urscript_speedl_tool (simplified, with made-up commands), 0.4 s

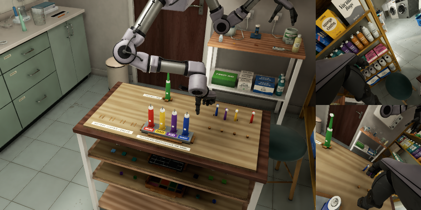R 213 765 1060, 2 100 5, 55 -6 83, 66, tips 15 6 125, 24 87 125, 5 88 125, -11 40 66, -27 38 59. L 683 492 1490, 0 100 0, -94 0 34, 96, tips 15 12 123, 26 -105 124, 5 -106 125, -16 -106 122, -40 -102 103. Base. Camera 953, 0 58 82, 100 0 0

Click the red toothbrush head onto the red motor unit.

right: speedl(in_tool([-0.143, 0.176, 0.053, -0.01, 0.00, -0.12]), a=5)
right: rq_move(159)
right: set_thumb([0.000, 0.030, 0.000])
right: set_index([-0.002, -0.027, 0.000])
right: set_middle([0.000, -0.025, 0.000])
right: set_ring([0.000, 0.000, 0.000])
right: set_little([0.000, 0.000, 0.000])
left: speedl(in_tool([0.000, 0.000, 0.000, 0.00, 0.00, 0.00]), a=5)
left: rq_move(0)
left: set_thumb([0.000, 0.000, 0.000])
left: set_index([0.000, 0.000, 0.000])
left: set_middle([0.000, 0.000, 0.000])
left: set_ring([0.000, 0.000, 0.000])
left: set_little([0.000, 0.000, 0.000])
set_base([0.000, 0.000, 0.000])
